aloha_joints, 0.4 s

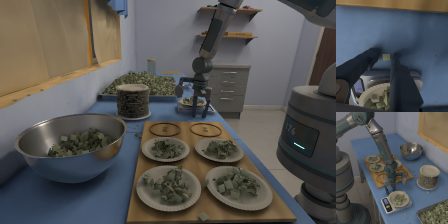R joints 44 53 106 6 18 55, 420 -364 12, 6 -1 -100, 97 -25 6, 32. Torso joints 221. Base. Camera 617 531 342, -6 -94 -33, -100 5 3
[0.766, 0.931, 1.847, 0.102, 0.316, 0.965, 0.36, 0.221, 0.000, 0.000, 0.000]

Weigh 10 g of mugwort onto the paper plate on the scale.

[0.774, 0.923, 1.872, 0.106, 0.302, 0.936, 0.36, 0.221, 0.000, 0.000, 0.000]
